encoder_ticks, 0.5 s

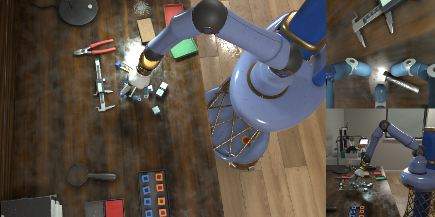R joints 58 50 -4 109 94 30 40, 408 -395 23, 56 -7 -83, -82 12 -56, 34, tips 0 -25 133, 21 12 132, -22 12 132. Torso joints 522. Camera 739 -35 1363, -27 -15 -95, -62 78 5
2703,2619,2000,3290,3119,2384,2500,34,0,-25,133,21,12,132,-22,12,132,522

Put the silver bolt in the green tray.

2706,2639,2004,3283,3144,2384,2471,34,0,-25,132,21,12,132,-22,13,132,522
